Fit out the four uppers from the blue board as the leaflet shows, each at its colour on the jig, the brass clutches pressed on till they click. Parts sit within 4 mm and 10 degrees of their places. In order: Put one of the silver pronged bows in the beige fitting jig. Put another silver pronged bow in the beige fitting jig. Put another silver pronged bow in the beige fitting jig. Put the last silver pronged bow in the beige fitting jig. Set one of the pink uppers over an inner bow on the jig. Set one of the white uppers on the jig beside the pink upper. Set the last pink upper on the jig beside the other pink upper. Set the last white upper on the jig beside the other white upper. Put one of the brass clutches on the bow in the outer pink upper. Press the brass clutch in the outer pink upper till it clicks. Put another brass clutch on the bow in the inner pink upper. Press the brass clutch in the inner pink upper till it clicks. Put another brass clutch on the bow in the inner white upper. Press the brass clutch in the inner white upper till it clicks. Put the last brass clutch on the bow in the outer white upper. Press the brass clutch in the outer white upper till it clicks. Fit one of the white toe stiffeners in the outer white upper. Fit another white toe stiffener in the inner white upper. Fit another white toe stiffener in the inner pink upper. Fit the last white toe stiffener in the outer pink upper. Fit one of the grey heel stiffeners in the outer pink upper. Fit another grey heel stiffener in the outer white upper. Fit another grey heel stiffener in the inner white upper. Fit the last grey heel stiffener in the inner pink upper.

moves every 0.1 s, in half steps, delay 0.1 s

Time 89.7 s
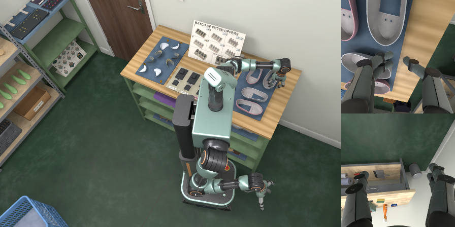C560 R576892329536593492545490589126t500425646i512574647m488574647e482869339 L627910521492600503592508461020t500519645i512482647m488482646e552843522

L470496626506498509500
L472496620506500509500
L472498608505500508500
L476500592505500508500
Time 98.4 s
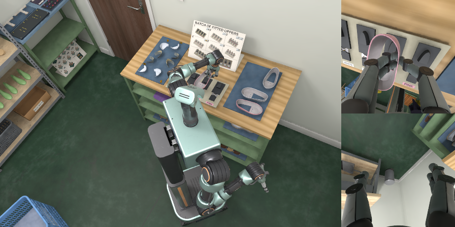C560 R577892353535593511494490599126t500425646i512574647m488574647e490869315 L519908551481598507592520466000t500507645i512495646m488493646e460843508

L496502493
L496510491
L498516492501500502500
L500512496
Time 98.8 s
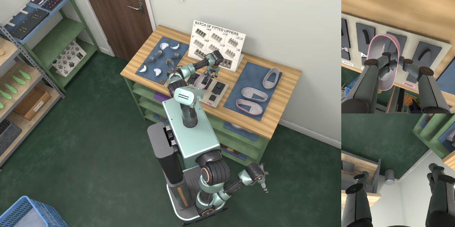C560 R577892353535593511494490599126t500425646i512574647m488574647e490869315 L518909550481598507592520466000t500507645i512495646m488493646e460844508

L498506496
hold
hold
hold
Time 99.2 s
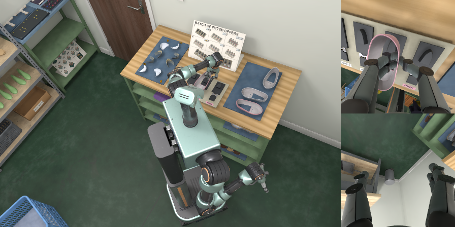C560 R577892353535593511494490599126t500425646i512574647m488574647e490869315 L518911550480598507592521466000t500507645i512495646m488493646e460845507

hold
L501504497503496501500t500481490m500515492
L501512497503492501500
L501520497504490503500
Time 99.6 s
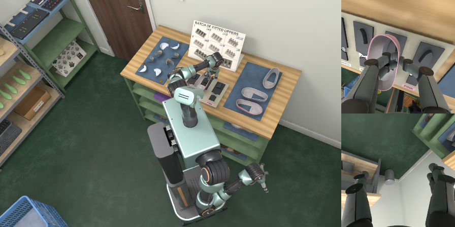C560 R577892353535593511494490599126t500425646i512574647m488574647e490869315 L518912550480598508592522468000t500507645i512495646m488493646e461845507

L500524500502490504500
L501524497501492502500
L499518498
L499514498
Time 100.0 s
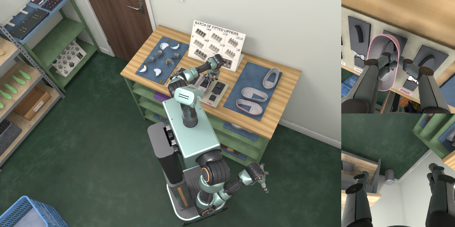C560 R577892353535593511494490599126t500425646i512574647m488574647e490869315 L518917550478597507594523474000t500507645i512495646m488493646e464849504

L499510498
hold
L499500498
hold
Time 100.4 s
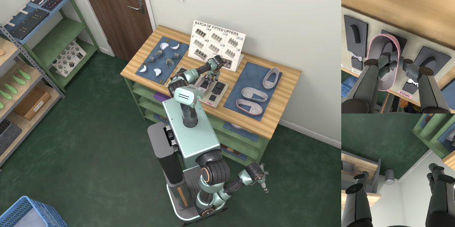C560 R577892353535593511494490599126t500425646i512574647m488574647e490869315 L518919550478597507594523474000t500507645i512495646m488493646e465850503

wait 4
L497498499
hold
hold
hold
Lt500490496i500508497m500508497
Lt500500501i500501500m500501500
Lt500501500i500499500m500499500
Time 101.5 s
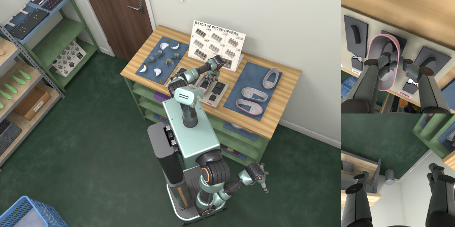C560 R577892353535593511494490599126t500425646i512574647m488574647e490869315 L518919550478597507594523474000t500507645i512494646m488493646e465850503

Lt500502500i500497500m500497500
Lt500503499i500496499m500496499
Lt500506500i500492500m500494500
Lt500506500
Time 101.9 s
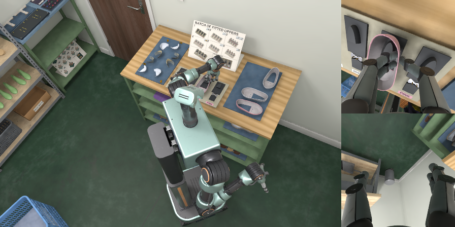C560 R577892353535593511494490599126t500425646i512574647m488574647e490869315 L518919550478597507594523474002t500510645i512492647m488490646e465850503

Lm500497501
Li500498500
hold
L501494497
L501488497
